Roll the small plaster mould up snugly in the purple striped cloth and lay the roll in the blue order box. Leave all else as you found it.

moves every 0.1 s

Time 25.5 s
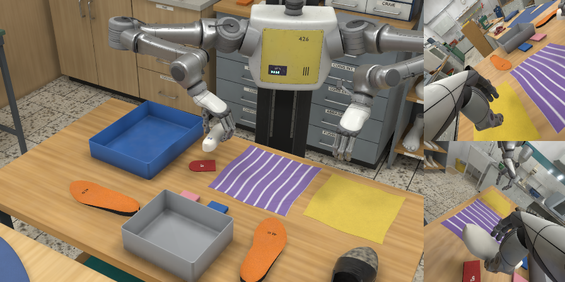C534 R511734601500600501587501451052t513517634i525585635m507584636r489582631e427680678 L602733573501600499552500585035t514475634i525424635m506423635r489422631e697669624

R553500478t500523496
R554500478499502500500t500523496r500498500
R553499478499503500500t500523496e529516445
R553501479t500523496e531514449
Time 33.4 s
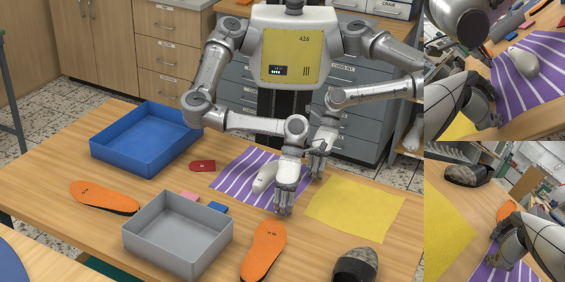C534 R561765549500600499467499406035t515526634i525577635m507577635r489577632e491721618 L587765593499600496542504591035t514475634i525424635m506423635r489422631e681687610

Rt500498501
hold
Lt500501500
Lt500502500
Rt500500501i500499500m500499500r500497500 Lt500499500i500501500m500501500r500502500
R500503502t501504500i500496500m500495500r500494500 L499504499t501496500i500505500m500505500r500505500
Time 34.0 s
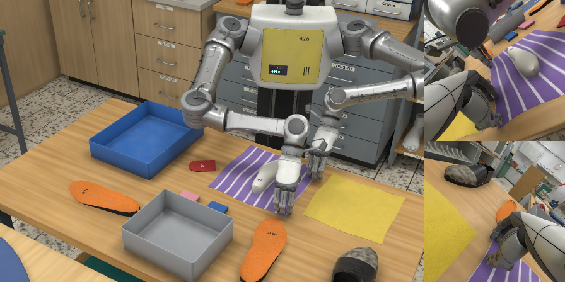C534 R561765549500600499467499406035t515526634i525576635m507577635r489576632e491721618 L587765593499600497542503591035t514475634i525424635m506423635r489423631e681687610

R501503504t501505500r500494500 L498504498r500505500
R501504504t501505500i500496500m500495500r500494500 L497504497i500505500m500505500r500505500
R501503503t501504500i500496500m500495500r500494500 L497504497i500505500m500505500r500505500
R501503504t501504500i500496500m500495500r500494499 L497504497t501494500i500505500m500505500r500505500
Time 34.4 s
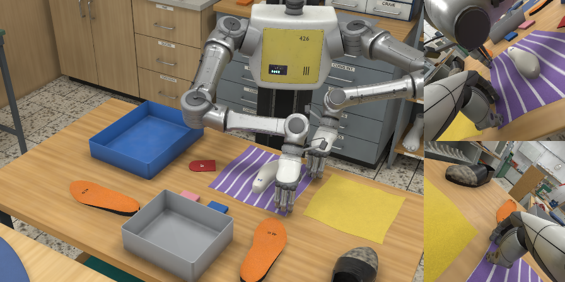C534 R562765551500600499467499406023t515531634i525571635m506570635r489568632e491721618 L587765592499600497542503591029t514476634i525430635m506430635r489430631e681687610

R502503504t501504500i500496500m500495500r500494499 L498504497i500505500m500505500r500505500
R502503504i500496500m500495500r500494500 L498504497t501493500i500505500m500505500r500505500
R502503503t500503500i500495500m500495500 L498504496t501491499i500505500m500505500r500505500
R502503503t500502500i500495500m500495500r500495500 L498504496t502490499i500505500m500505500r500505500
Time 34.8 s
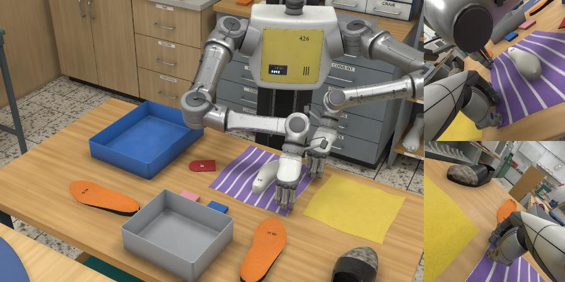C534 R562765552500600499467499406012t516537634i525566635m506564635r489561632e491722618 L586765591499600497542503591022t514475635i525437636m506436635r489436631e680687609

R502503504t500502501i500495500m500495500r500494500 L498504497t502491499i500505500m500505500r500505500
R502503504t500502501i500495500m500495500r500495500 L497504497t501492500i500505500m500505500r500505500
R502503504t500502501i500495500m500495500r500495500 L497504497t501493500i500506500m500505500r500505500
Rt500503501i500495500m500495500r500496500 Lt501492500i500506500m500505500r500505500
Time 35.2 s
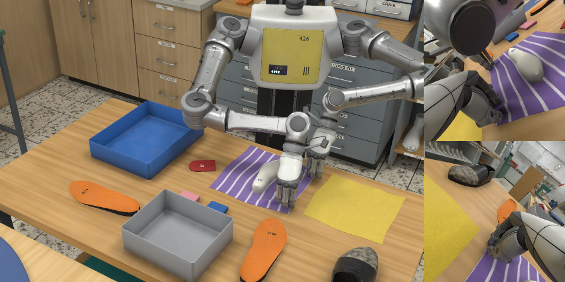C534 R563765553500600499467499406000t517542634i525559636m506558636r489554632e491722618 L585765589499600497542503591011t515471635i525443636m506443635r489443632e679687609

Rt500503501i500495500m500494500 Lt502490499i500506499m500505500r500506500
Rt501504501i500494500m500495500 Lt502489499m500505500
R499503501t501506500i500494499 L499504500t502489499
R495500504500501500500t501507497i499495498m500497498e495498501 L495500502t502489499
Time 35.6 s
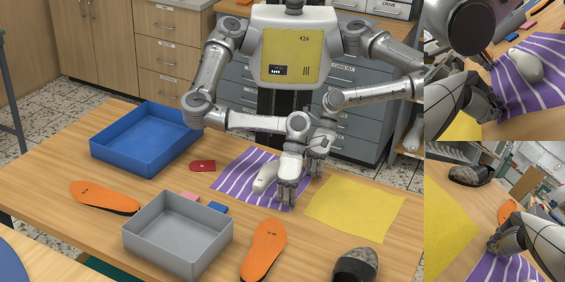C534 R563765553500600499467499406000t517545636i526555636m507553636r489551632e491722618 L585765589499600497542503591001t516466636i526447635m506449636r489449632e679687609

R491496507499502499500t502516494i497490496m499494497e491498502 L491496505t502489499
R490491507499504498500t503523490i496486494m499492496e491498502 L490491506498499498500t501494499i499501500
R492486506498505498500t503524490i496485494 L492487506498499497500t502487496i498505498m500504498
R494486505498504498500t503523490 L493486506498499497500t502479493i497511496m500506497
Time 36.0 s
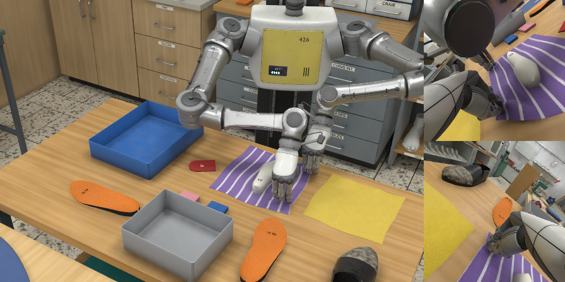C534 R560762555502600497462498408000t518547634i525555636m506551635r489551632e487721619 L581762591501600495541504591000t516461636i525447635m507448636r489449632e674686607

R495488505499504498500t502523491 L494488505498499498500t503473489i496513494m499508495
R496493503t503523491 Lt503473490
Rt503523490 L498498501t503474490
Rt500499499i500500499m500504500r500504500 Lt503475490
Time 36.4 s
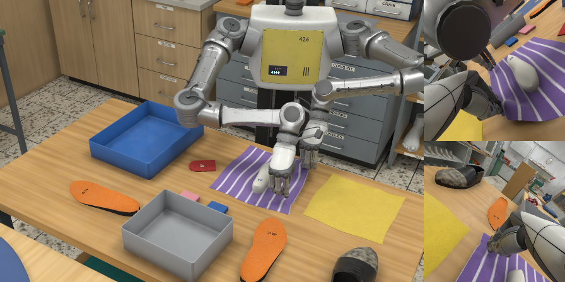C534 R558759556504600496459498409000t518547635i525555636m506551635r489551632e486721619 L580759592503600494540505591000t517459635i523445636m506449635r489449632e672684606

Lt503475490
Ri500499499 Lt503475490
Rt501510497i499494498m500499499 Lt503476490
Rt501506499i499496499m500499500 Lt503476490
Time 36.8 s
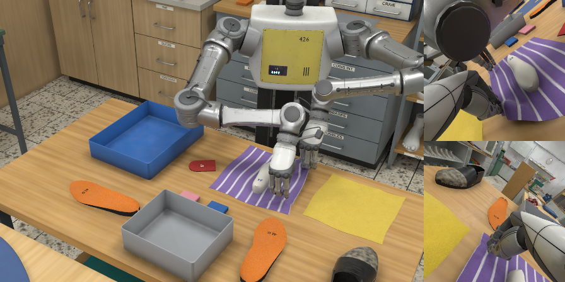C534 R558759556503600496459498409000t518546634i525556636m506554635r489555632e486721619 L580759591503600494540505591000t517459635i522445636m506449635r489449632e671684606

R501500501 Lt503476490
Rt500503499m501500500 Lt503475491
Rt500501499i500497499 Lt503475491
Lt503475491
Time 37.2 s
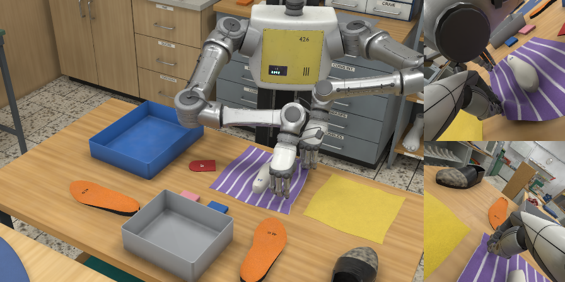C534 R559759556503600496459498409000t518546634i525556636m507554635r489555632e486721619 L580759591503600494540505591000t517459635i522444636m506449635r489449632e671684606

Rt500502499 Lt503476490i499516493
Rt501504499i499497499m499500500 Lt503476490
Lt503476490
Lt503477491i496515494m500506497
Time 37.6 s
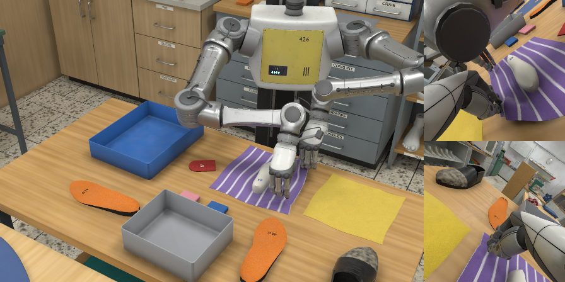C534 R559759556503600496459498409000t518546634i526556636m506554635r489555632e486721619 L580759591503600494540505591000t517457635i526445636m506452633r489449632e671684606

Lt502478491
Lt502478491
Lt502478491
Lt502478491
Rt501503499 Lt502478491
Lt502478491
Lt502478491
Lt502478491
Lt502478491
Lt502478491
Lt502478491
Lt502478491
Lt502478491
Lt502478491
Lt502478491
Lt502478491
Lt502478491
Lt502478491
Lt502478491
Lt502478491
Lt502478491
Lt502478491
Ri499498499 Lt502478491
Lt502478491
Lt502478491
Ri500497499m500499500 Lt502478491
Lt502478491
Lt502478491
Lt502478491
Lt502478491
Lt502478491
Lt502478491
Lt502478491
Lt502478491
Lt502478491
Lt502478491
Lt502478491
Lt502478491
Lt502478491
Lt502478491
Lt502478491
Ri499497499 Lt502478491
Lt502478491
Lt502478491
Lt502478491
Lt502478491
Lt502478491
Lt502478491
Lt502478491
Lt502478491
Lt502478491
Lt502478491
Lt502478491
Lt502478491
Lt502478491
Lt502478491
Lt502478491
Lt502478491
Lt502478491
Lt502478491
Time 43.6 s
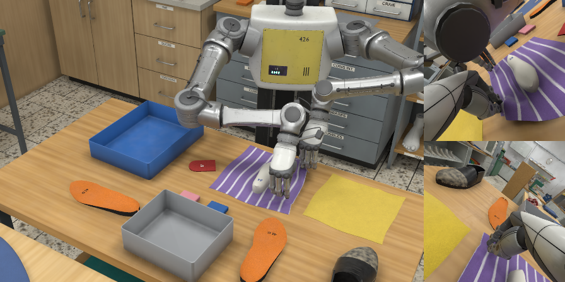C534 R559759556503600496459498409000t518546634i526556636m506554635r489555632e486721619 L580759591503600494540505591000t517457635i527445636m506453633r489449632e671684606

R501499500500499500500t500498500i500502500m501504500r500504500 Lt502478491
R501499499500498500500t498488500i500510500m501513500r500511500 Lt502478491
R502499498500498500500t497482500i502519501m500517500r500517501 Lt502478491
R502499498500498500500t497483500i500516500r500511499 Lt502478491
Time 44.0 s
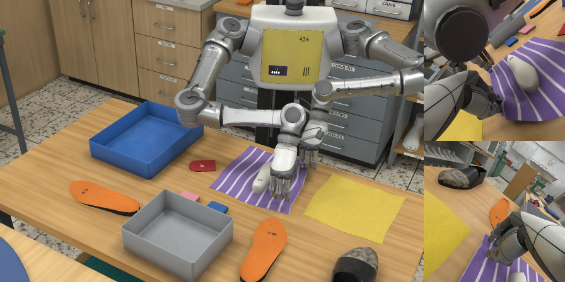C534 R559759555503600497461498408021t516532634i527571636m507568635r489569632e487721619 L580759591503600494540505591000t517457635i527445636m506453633r489449632e671684606

R502499498500498501500i499509499m500509500r500509499 Lt502478491
R501499498500498501500i498502499 Lt502478491
R502499498500498500500t500499500i499500500 Lt502478491
R502499498500498500500t500501500 Lt502478491
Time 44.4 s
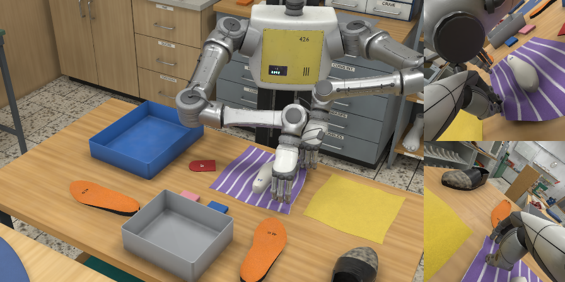C534 R560759554503600497464498407033t515526634i525575636m507575635r489575631e487720619 L580759591503600494540505591000t517457635i527445636m506453633r489449632e671684606

R502499497500498501500t500501500 Lt502478491
R501499497500498501500 Lt502478491
R502499498500498500500 Lt502478491
R502498498500498500500 Lt502478491
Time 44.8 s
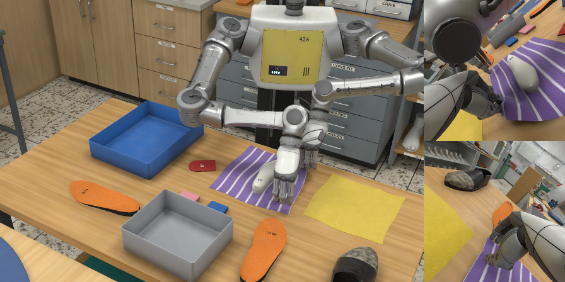C534 R561759552502600497467498406032t515527634i525575636m507575635r489575631e488719618 L580759591503600494540505591000t517457635i527445636m506453633r489449632e671684606

R502498498500498501500 Lt502478491
R502499498501498501500 Lt502478491
R502499498501498500500 Lt502478491
R502499498500497500500 Lt502478491
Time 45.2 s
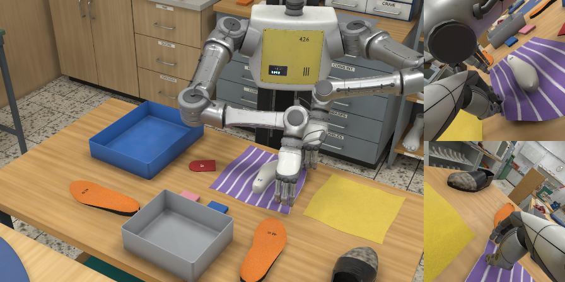C534 R562759551501600499470499405032t515527634i525575636m507575635r489575631e489718618 L580759591503600494540505591000t517457635i527445636m506453633r489449632e671684606

R502499498 Lt502478491
R501499498500498501500 Lt502478491
R501499499 Lt502478491
Lt502478491
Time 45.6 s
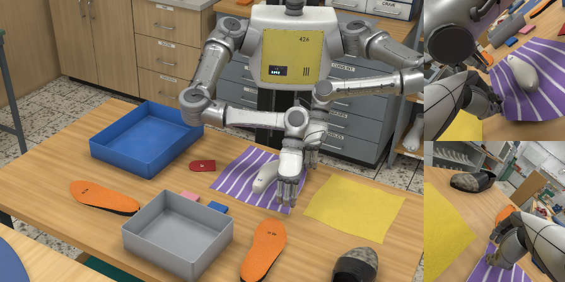C534 R563759550500600499472499404032t515527634i525575636m507575635r489575631e490718617 L580759591503600494540505591000t517457635i527445636m506453633r489449632e671684606

Lt502478491
Lt502478491
Lt502478491
R498506502500502500500 Lt502478491
R498513502500503500500 Lt502478491
R498513502500503500500 Lt502478491
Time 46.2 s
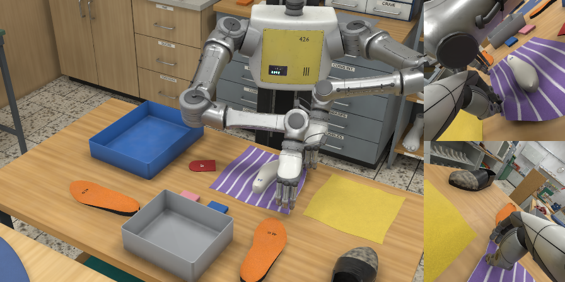C534 R562762550500600499470499405032t515527634i525575636m507575635r489575631e490720618 L580759591503600494540505591000t517457635i527445636m506453633r489449632e671684606

R499509502e501503501 Lt502478491
R499507501 Lt502478491
R499505501 Lt502478491
R500503501 Lt502478491
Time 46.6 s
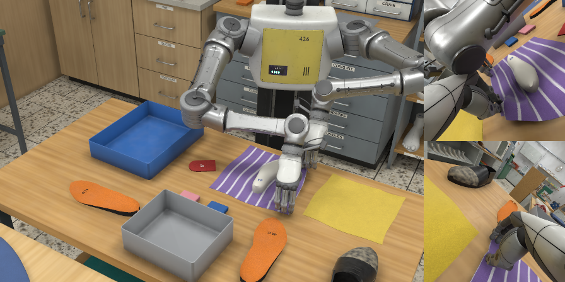C534 R562765550500600499469499405032t515527634i525575636m507575635r489575631e491721618 L580759592503600494540505591000t517457635i527445636m506453633r489449632e671684606

Lt502478491
Lt502478491
Lt502478491
Rt500501500i500498500m500499500r500499500 Lt502478491
R500503502t501504500i500494500m500496500r500496500 Lt502478491
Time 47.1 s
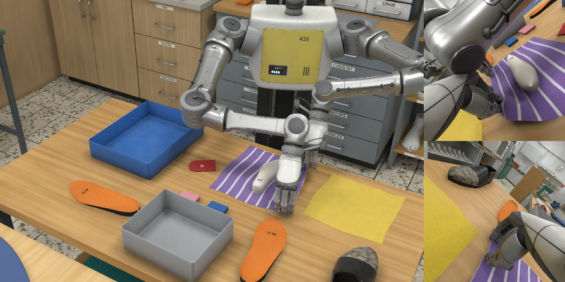C534 R562765550500600499469499405031t515527634i525574636m507574635r489575631e491721618 L580759592503600494540505591000t517457635i527445636m506453633r489449632e671684606

R501503503 Lt502478491
R501503504t501504500i500494499m500496500r500496500e500500500 Lt502478491
R501503504t501504500i500494499m500496500r500496500e499495499 Lt502478491
R501503504i500495500m500496500r500496500e499493498 Lt502478491
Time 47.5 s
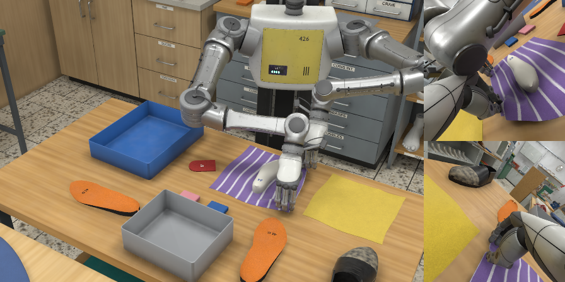C534 R562765552500600499469499405019t516532634i525565635m507568635r489569631e490719618 L580759592503600494540505591000t517457635i527445636m506453633r489449632e671684606

R502503504t500503500m500495500r500496500e499493498 Lt502478491
R502503504i500496500m500495500r500496500e500497499 Lt502478491
R502503504t500502501i500495500m500496500r500496500e501501500 Lt502478491
R502503504t500502501i500495500m500496500r500496500e500502501 Lt502478491
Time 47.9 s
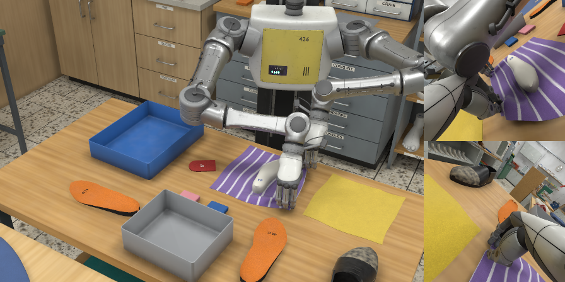C534 R563765553500600499469499405009t516537634i525560635m507563635r489564631e490717617 L580759592503600494540505591000t517457635i527445636m506453633r489449632e671684606

R502503505t500502501i500495500m500496500r500496500 Lt502478491
R502503504t500502501i500495500m500496501r500496500 Lt502478491
R502503504t500502501i500495500m500496501r500496500 Lt502478491
Rt500503501i500494499m500495500r500496500 Lt502478491
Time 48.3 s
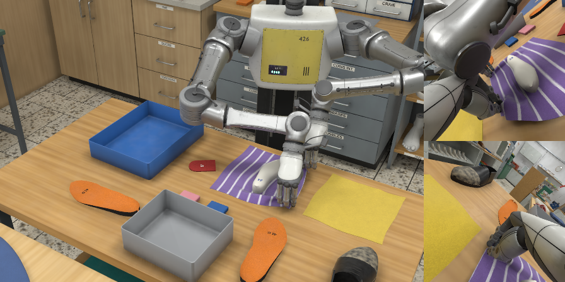C534 R563765554500600499469499405000t517541634i525555636m507558636r489559631e490717617 L580759592503600494540505591000t517457635i527445636m506453633r489449632e671684606

Rt501504500m500494500r500496500 Lt502478491
Rt501505500m500494500r500495500 Lt502478491
Rt501506499m500499499r500495500 Lt502478491
R496501505500501499500t501508499r500496500 Lt502478491
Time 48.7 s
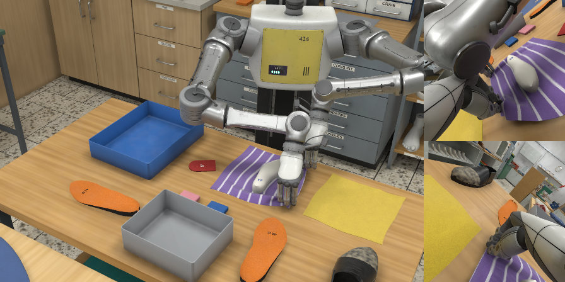C534 R563765554500600499469499405000t517543635i526553635m507556636r489553631e490717617 L580759592503600494540505591000t517457635i527445636m506453633r489449632e671684606

R492496508499502498500t501507498i498496499m499496499 Lt502478491
R490491507499504498500t502514495i497491497m499492498 L500499501t502478491
R492488505499504498500t502522491i496487495m499490496 Lt502478491
R495487505498504497500t503523490i496486494 Lt502478491
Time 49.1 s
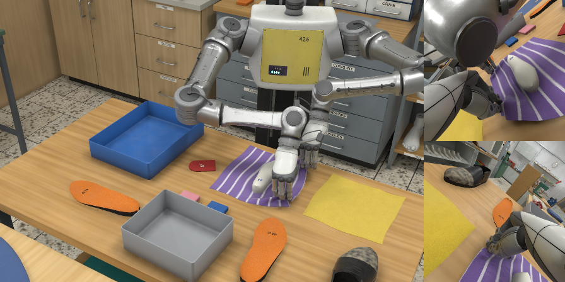C534 R560761556503600497464498407000t518546635i526553635m506551635r489551631e486717618 L580759591503600494540505591000t517457635i527445636m506453633r489449632e672684606

R494488504498504498500t502522490m500495497 Lt502478491
R496492503499503499500t502521491m500495497 Lt502478491
Rt502521491i494488495 Lt502478491
R500499501t502520491 Lt502478491
Rt500498501i496503501m500504501r500504500 Lt502478491
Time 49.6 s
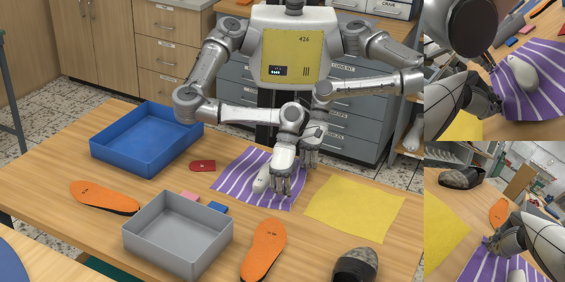C534 R559759557504600495460497408000t518547634i529551635m507551635r489551631e484717619 L580759591503600494540505591000t517457635i527445636m506453633r489449632e672684606

Lt502478491
Lt502478491
Lt502478491
Rt500502499 Lt502478491
Ri500499499 Lt502478491
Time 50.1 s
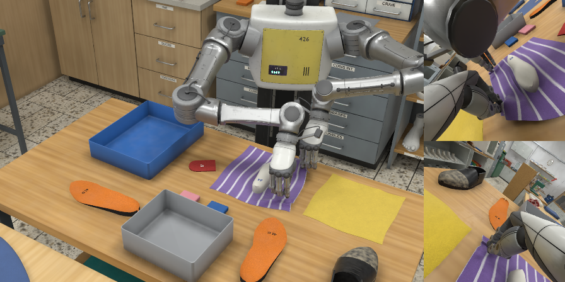C534 R559759557504600495461497408000t517545635i525555636m507554636r489555631e484717619 L580759591503600494540505591000t517457635i527445636m506453633r489449632e672684606

Lt502478491
Rt500503499i500498499m500500499 Lt502478491
Rt500504499i499497499m500499499 Lt502478491
Lt502478491
Lt502478491
Lt502478491
Lt502478491
Lt502478491
Lt502478491
Rt500502499i500498499 Lt502478491
Lt502478491
Rt501503499 Lt502478491
Rt501504499i499497499 Lt502478491
Lt502478491
Lt502478491
Rt501503499 Lt502478491
Lt502478491
Lt502478491
Lt502478491
Lt502478491
Lt502478491
Lt502478491
Lt502478491
Lt502478491
Lt502478491
Ri499498499 Lt502478491
Lt502478491
Lt502478491
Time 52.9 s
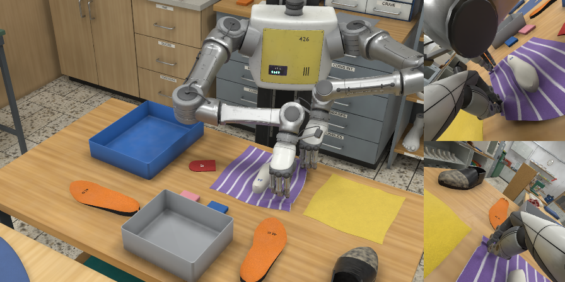C534 R559759557504600495461497408000t518546634i525556636m507554635r489555631e484717619 L580759591503600494540505591000t517457635i527445636m506453633r489449632e672684606

Lt502478491
Ri500497499e499491498 Lt502478491
Re498481496 Lt502478491
Re497477496 Lt502478491
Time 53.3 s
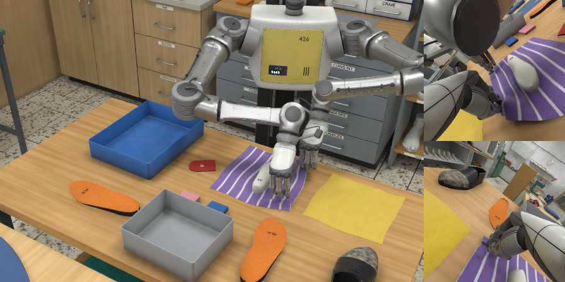C534 R559759557504600495461497408000t518546634i526556636m507554635r489555631e484713618 L580759591503600494540505591000t517457635i527445636m506453633r489449632e672684606

R501499500t500499499i500501500m500502500r500503500 Lt502478491
R503499499501499501500t498489500i500511501m500508500r500512501 Lt502478491
R504500498501498501500t497480500i501516501m500519501r500516501e506497497 Lt502478491
R504500498500497501500t497480500i500518500m500515500r500517500e505495497 Lt502478491
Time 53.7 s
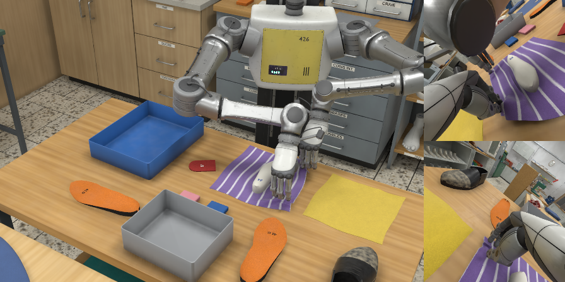C534 R560759556503600496462498407021t515532634i526569636m507568636r489569632e485709617 L580759591503600494540505591000t517457635i527445636m506453633r489449632e672684606

R504500498500497501500t498488500i499512499m500513500r500511499e504497498 Lt502478491
R504499498500498501500 Lt502478491
R504500498500498502500t500499500i499501499m500504500 Lt502478491
R504500498500498502500i499500500r500501500 Lt502478491
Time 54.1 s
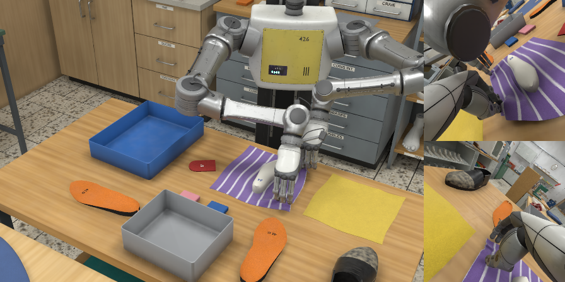C534 R562760554501600496466497406037t514524634i525577635m507577635r489577631e487707616 L580759591503600494540505591000t517457635i527445636m506453633r489449632e672684606

R504501498500498501500 Lt502478491
R505502498500497501500 Lt502478491
R503504499500498501500 Lt502478491
R502507500500499501500 Lt502478491
